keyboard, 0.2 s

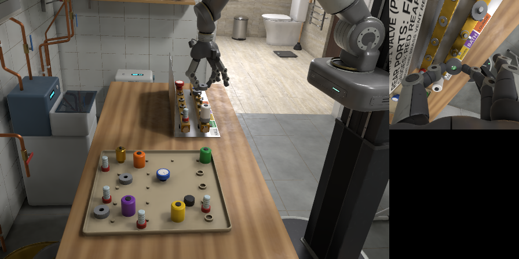R 65 517 1363, 2 100 0, 85 -2 53, 34, tips 0 -30 176, 30 96 176, 0 27 178, -30 95 176. Base. Camera 677, 3 47 88, 100 -6 0

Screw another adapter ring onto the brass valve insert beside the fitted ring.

> a5 f10 w41 q1 x15
